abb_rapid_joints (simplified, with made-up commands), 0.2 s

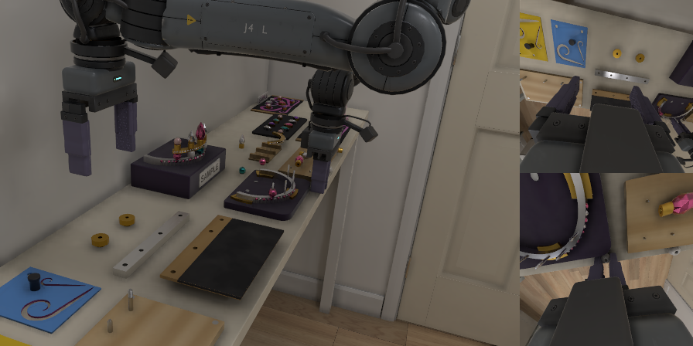R joints -7 30 -52 95 -29 -64 84, 193 -133 834, 0 0 -100, 0 -100 0, 14. L joints -1 0 4 99 -2 -98 -2, 426 269 991, 0 0 -100, 0 -100 0, 94. Torso joints 678. Base. Camera 29 817 1247, 27 -88 -38, -94 -33 8
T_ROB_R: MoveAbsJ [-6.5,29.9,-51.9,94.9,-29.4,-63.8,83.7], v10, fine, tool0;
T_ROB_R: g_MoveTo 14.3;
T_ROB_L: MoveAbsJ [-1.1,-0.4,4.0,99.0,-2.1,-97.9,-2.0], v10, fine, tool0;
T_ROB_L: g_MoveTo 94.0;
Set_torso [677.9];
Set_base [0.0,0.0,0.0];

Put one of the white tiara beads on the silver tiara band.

T_ROB_R: MoveAbsJ [-7.2,30.0,-50.9,96.1,-30.5,-64.6,84.1], v30, fine, tool0;
T_ROB_R: g_MoveTo 0.0;
